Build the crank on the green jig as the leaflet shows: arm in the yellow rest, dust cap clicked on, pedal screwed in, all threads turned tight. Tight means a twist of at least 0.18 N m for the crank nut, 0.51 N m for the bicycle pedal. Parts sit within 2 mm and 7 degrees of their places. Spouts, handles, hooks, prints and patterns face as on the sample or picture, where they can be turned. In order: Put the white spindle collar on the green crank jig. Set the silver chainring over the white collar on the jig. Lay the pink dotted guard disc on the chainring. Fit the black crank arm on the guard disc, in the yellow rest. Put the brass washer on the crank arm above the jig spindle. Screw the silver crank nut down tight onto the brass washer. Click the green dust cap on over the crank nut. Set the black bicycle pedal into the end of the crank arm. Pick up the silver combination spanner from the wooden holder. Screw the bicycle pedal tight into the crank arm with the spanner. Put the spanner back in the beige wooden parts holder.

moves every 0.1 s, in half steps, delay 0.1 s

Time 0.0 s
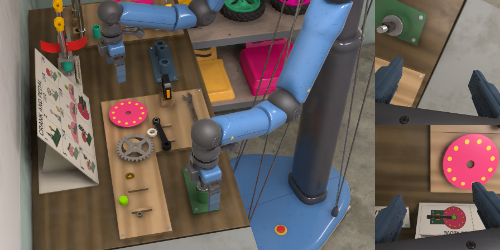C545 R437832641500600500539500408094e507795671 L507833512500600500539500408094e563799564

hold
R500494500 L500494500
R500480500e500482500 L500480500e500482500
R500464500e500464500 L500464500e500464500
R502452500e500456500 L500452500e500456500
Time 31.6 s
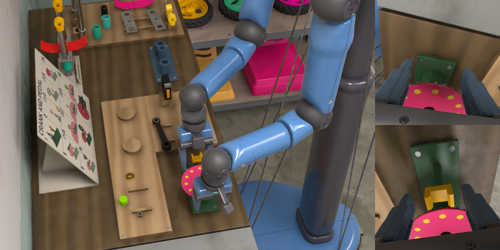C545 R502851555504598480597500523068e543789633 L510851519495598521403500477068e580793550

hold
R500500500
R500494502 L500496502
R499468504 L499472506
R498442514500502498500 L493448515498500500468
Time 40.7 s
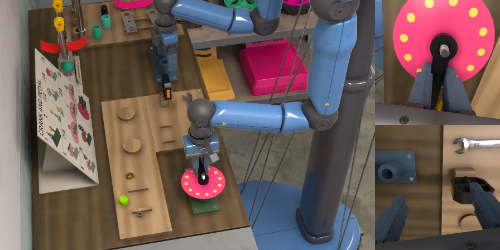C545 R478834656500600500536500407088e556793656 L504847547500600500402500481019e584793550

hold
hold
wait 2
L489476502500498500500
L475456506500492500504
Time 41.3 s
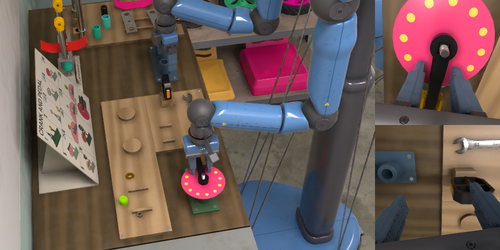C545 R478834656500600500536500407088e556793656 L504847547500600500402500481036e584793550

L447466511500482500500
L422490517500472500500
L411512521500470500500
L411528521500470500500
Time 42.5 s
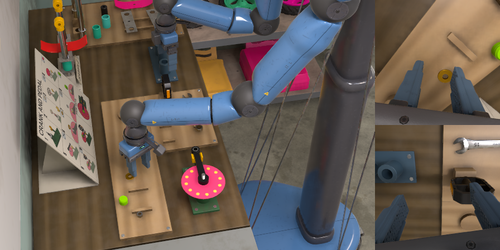C545 R478834656500600500536500407088e556793656 L457858557500600500427500431040e534781552

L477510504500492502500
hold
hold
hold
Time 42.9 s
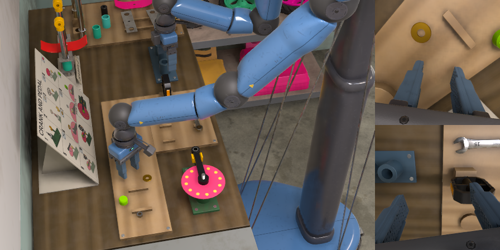C545 R478835656500600500536500407088e556793656 L450861558500600500432500427040e525775553

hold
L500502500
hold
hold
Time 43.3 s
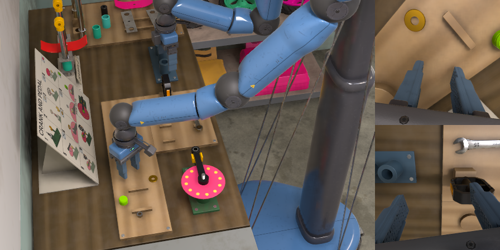C545 R478834656500600500536500407088e556793656 L451861558500600500432500427040e526775553

hold
L523498496500486500500
L548498492500470500500
L569500490500460500500
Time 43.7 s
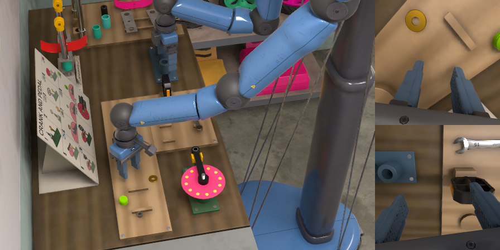C545 R478834656500600500536500407088e556793656 L452861558500600500435500424040e528777553

L575498489500456500500
L561500490500462500500
L538502494500470500500
L517502497500482500500
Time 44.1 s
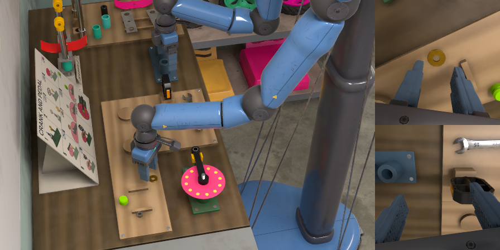C545 R478834656500600500536500407088e556793656 L467861556500600500460500408040e545786552

hold
hold
hold
L500516502
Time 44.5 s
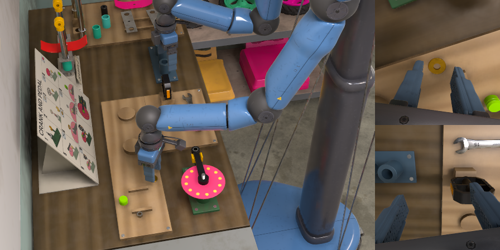C545 R478834656500600500536500407088e556793656 L469861555500600500468500405040e547787551

L500530502
L500528500
L498518500
L500510500
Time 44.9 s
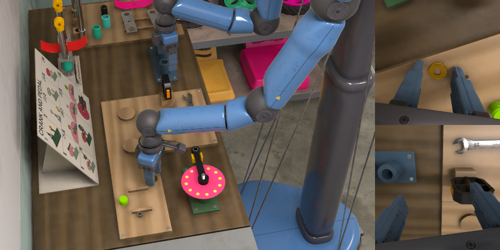C545 R478834656500600500536500407088e556793656 L469866555500600500468500405040e546786552

hold
hold
L502502500500500500483
hold
hold
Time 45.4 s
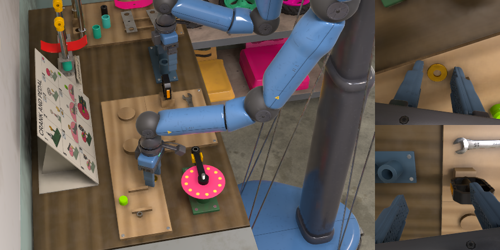C545 R478834656500600500536500407088e556793656 L468867555500600500468500405040e545786552

hold
L500502500500500500495
hold
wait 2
L509474494500492500500
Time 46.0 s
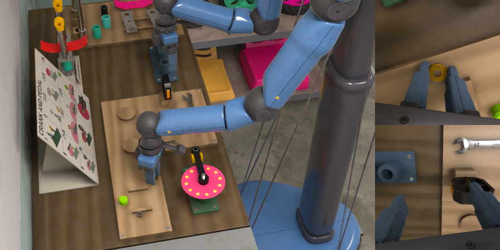C545 R478834656500600500536500407088e556793656 L468867556500600500468500405025e545786552

L520446489500482500500
L538430480500468500500
L556424473500456498500
L566424469500448498500
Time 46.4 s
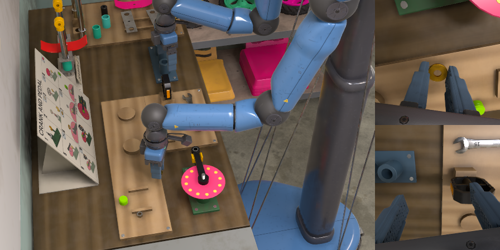C545 R478835656500600500536500407088e556793656 L474855552499600500485500401026e553789551

L569428466500444498500
L574438462500440498500
L578446461500436500500
L580462461498434500500
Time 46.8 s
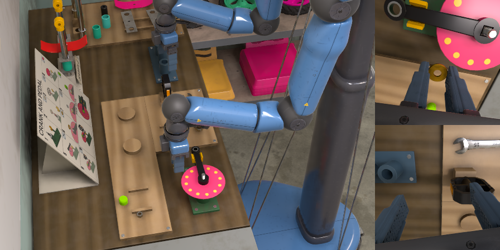C545 R478834656500600500536500407088e556793656 L490841545499600501528501404026e567792549

L578478461498434498500
L562496468500446498500
L542510479500464500500
L520510491500482500500
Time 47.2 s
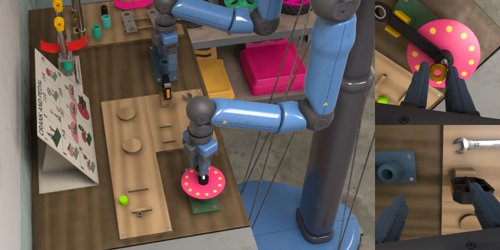C545 R478834656500600500536500407088e556793656 L505837538500600500566501425025e581793550

hold
hold
hold
L500500500
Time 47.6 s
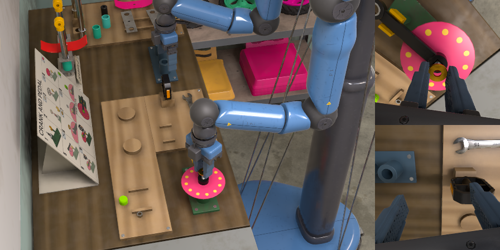C545 R478834656500600500536500407088e556793656 L506838537500600500569500428025e584793551

L500504498
L500510498
L500516500
L502522500
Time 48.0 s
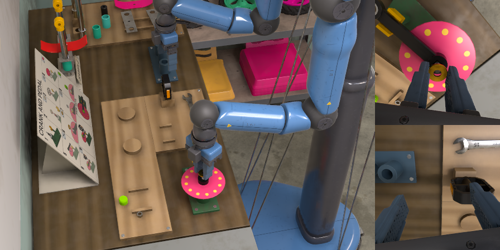C545 R478834656500600500536500407088e556793656 L506840537500600500569501428025e584793551

L502522500498498500500
L500518500
L500512500500500500500
hold
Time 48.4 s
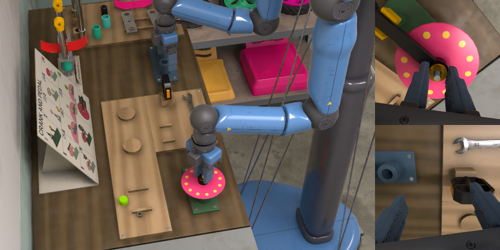C545 R478834656500600500536500407088e556793656 L506844537500600500570500429025e585793551

hold
L500502500500500500514
hold
hold
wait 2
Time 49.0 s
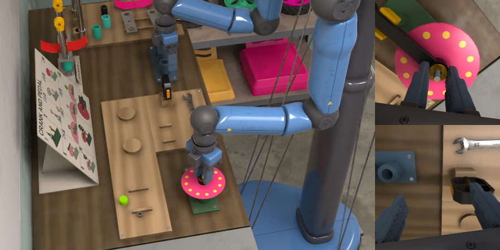C545 R478834656500600500536500407088e556793656 L506844537500600500570500428031e585793551

hold
hold
hold
L502498500
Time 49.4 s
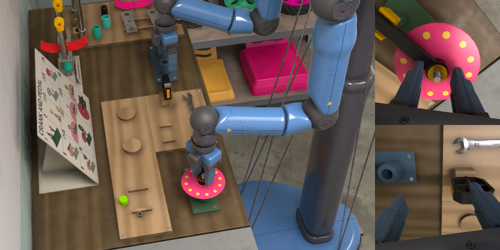C545 R478834656500600500536500407088e556793656 L506845537500600500570500428039e585793551

hold
hold
L494474499
L487452496500496500500
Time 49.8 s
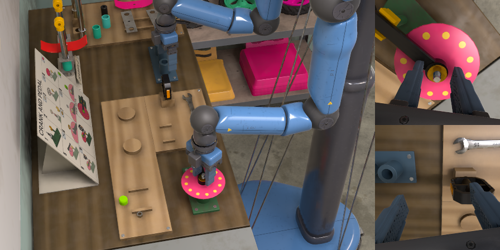C545 R478834656500600500536500407088e556793656 L506845537500600500570500428039e585793551

L462460485500476500500
L439484477500456500489
L424508470500448500500
L418526467500450500500
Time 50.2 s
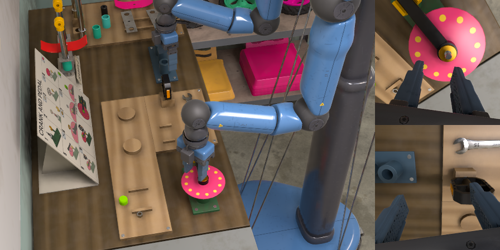C545 R478834657500600500536500407088e556793656 L499837534500600500581500441039e576793549

L420538470500452500500
L424544472500452500500
L428548473500452502500
L430550473500454502500
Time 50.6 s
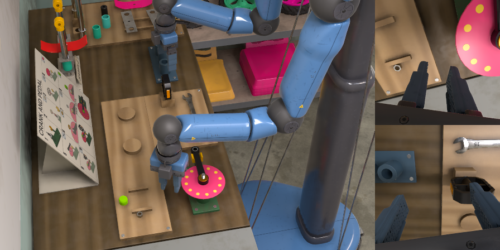C545 R478834656500600500536500407088e556793656 L481845527501600500597499476028e558790545

L432552474500456502500
L434552474500458502500
L445544480500466502500
L460530485498476502500
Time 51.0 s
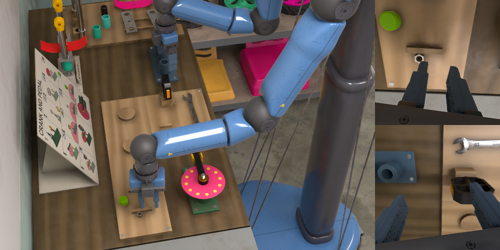C545 R478834656500600500536500407088e556793656 L466857521501600500600499510028e542784540

L481516493498488502500
L496504499500496502500
hold
L500498500500500500500
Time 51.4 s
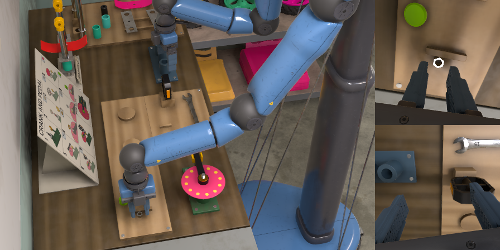C545 R478834656500600500536500407088e556793656 L461861519500600500598500521028e535781538

hold
hold
L500516498
L501530496
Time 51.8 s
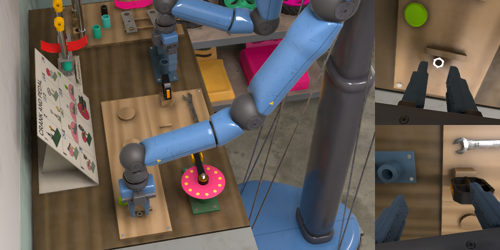C545 R478834656500600500536500407088e556793656 L460861519500600500598500522028e535780538

L502528498
L502518500
L500508500
hold
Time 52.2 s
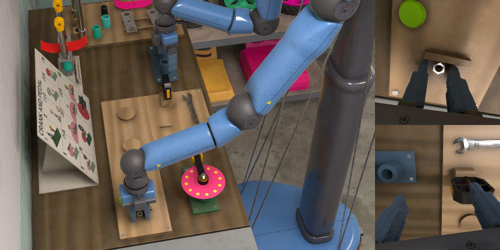C545 R478834656500600500536500407088e556793656 L461866519500600500598500522028e533779538

hold
hold
L502500500500500500471
hold
L500500500
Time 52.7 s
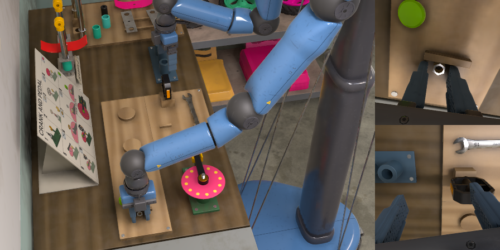C545 R478834656500600500536500407088e556793656 L461867519500600500598500521028e533779538

hold
hold
hold
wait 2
L508474503500496500500
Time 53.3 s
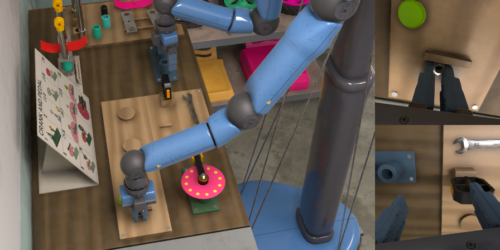C545 R478834656500600500536500407088e556793656 L461867519500600500598500521014e532779538

L519448507500488500500
L542440516500472500500
L563442521500454500500
L575444525500446500500
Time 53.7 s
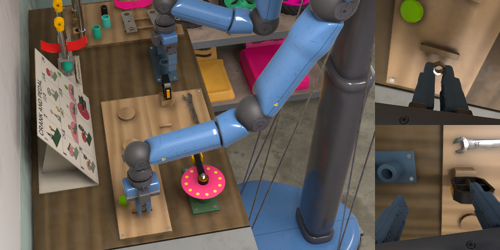C545 R478835656500600500536500407088e556793656 L465858520500600500595500532014e541784540

L578446528500444498500
L578450530500444498500
L578450530500444498500
L578452528500444498500
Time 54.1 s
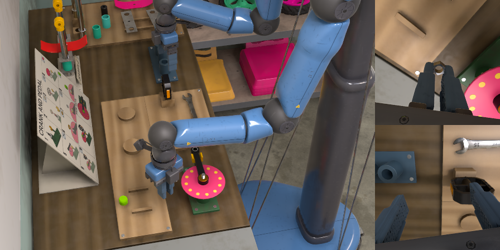C545 R478834656500600500536500407088e556793656 L481846526499600500574501567014e559791545

L580458528500444500500
L584470531500442500500
L582484531502442498500
L563500523502454498500
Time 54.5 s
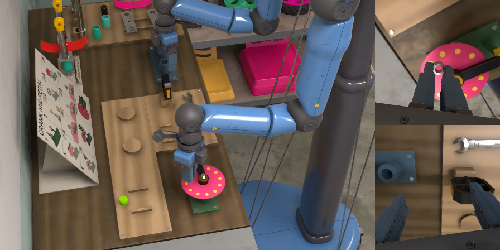C545 R478834656500600500536500407088e556793656 L499837533499600499539501592014e576793549

L542510516500468498500
L521510508500482500500
hold
hold
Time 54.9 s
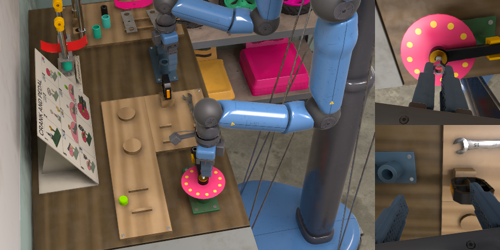C545 R478834656500600500536500407088e556793656 L509838537500600500514500599014e586793551

hold
L500506500
L500512500
L500516500
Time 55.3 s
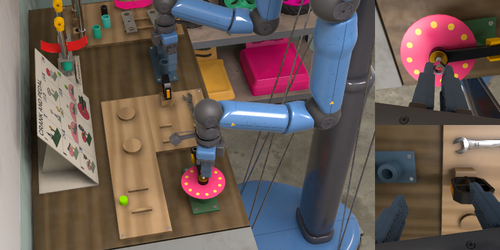C545 R478834656500600500536500407088e556793656 L509839537500600500514500599014e586793551

L500516500
L500516500
L500514500
L500508500
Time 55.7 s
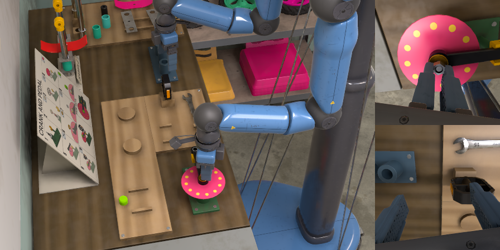C545 R478834656500600500536500407088e556793656 L508842537500600500514500599014e587793551

hold
hold
hold
L500506498500522500500
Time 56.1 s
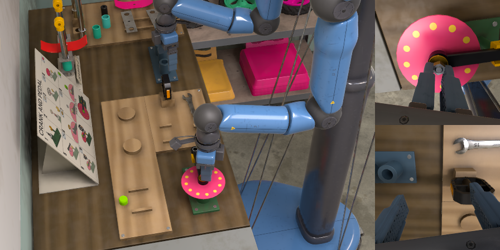C545 R478834657500600500536500407088e556793656 L508843537500600500514500599014e586793551

L499506496500546500500
L499506494500572500500
L497506493500592500500
L495506493500600500500
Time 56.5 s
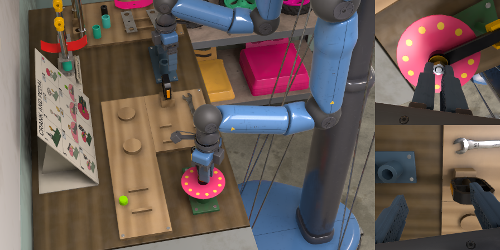C545 R478834657500600500536500407088e556793656 L508843536500600500552500585014e586793551

L495506495500602500500
L493506495500602500500
L492506497500602500500
L492506499500602500500
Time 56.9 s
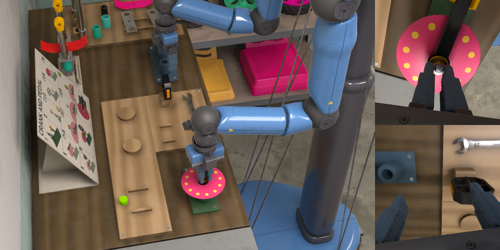C545 R478834657500600500536500407088e556793656 L507843535500600500597500526014e585793551

L492506501500602500500
L494506501500602500500
L493506503500602500500
L495506505500602500500
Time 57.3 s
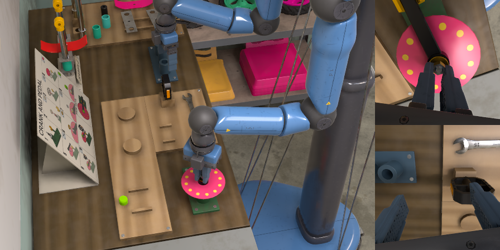C545 R478834657500600500536500407088e556793656 L505843535500600500588500452014e583793551

L495506505500602500500
L497506506500602500500
L499506508500604500500
L499506508500604500500
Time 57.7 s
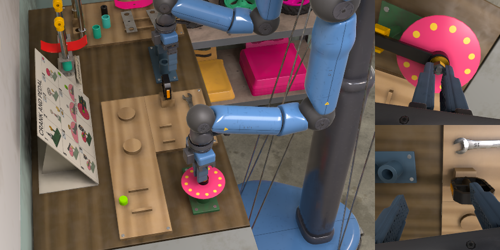C545 R478834657500600500536500407088e556793656 L504843536500600500529500404014e582793550

L501506508500602500500
L503504507500602500500
L505504507500602500500
L505504505500602500500
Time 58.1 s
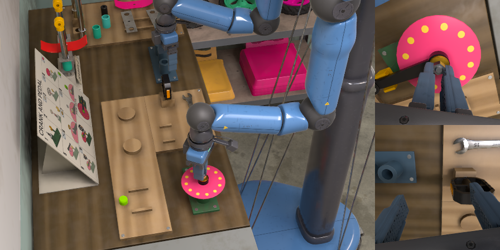C545 R478834657500600500536500407088e556793656 L504843538500600500455500411014e582793550

L507504505500602500500
L508504503500602500500
L508504501500602500500
L508504501500602500500
